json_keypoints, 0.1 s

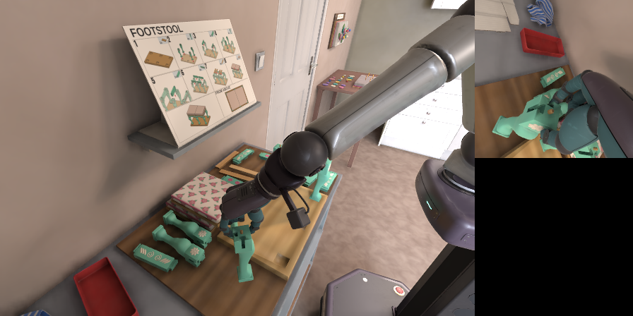R 580 346 234, 1 -16 -99, 91 40 -6, 19, tips 13 23 124, 18 69 126, 7 45 63, -10 43 56, -22 42 51. Base. Camera 467 678 659, 29 -78 -55, -93 -36 1
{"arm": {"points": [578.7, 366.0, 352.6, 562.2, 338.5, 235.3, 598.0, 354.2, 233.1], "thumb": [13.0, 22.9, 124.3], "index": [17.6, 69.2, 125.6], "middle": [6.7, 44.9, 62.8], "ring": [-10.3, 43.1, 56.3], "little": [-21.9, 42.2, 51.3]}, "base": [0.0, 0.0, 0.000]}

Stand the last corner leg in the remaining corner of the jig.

{"arm": {"points": [570.0, 349.1, 357.6, 554.9, 328.4, 239.7, 578.5, 333.3, 238.3], "thumb": [19.9, 57.9, 111.3], "index": [20.5, 36.1, 111.5], "middle": [6.6, 44.9, 62.7], "ring": [-10.4, 43.3, 56.2], "little": [-21.4, 42.2, 51.2]}, "base": [0.0, -0.1, 0.000]}
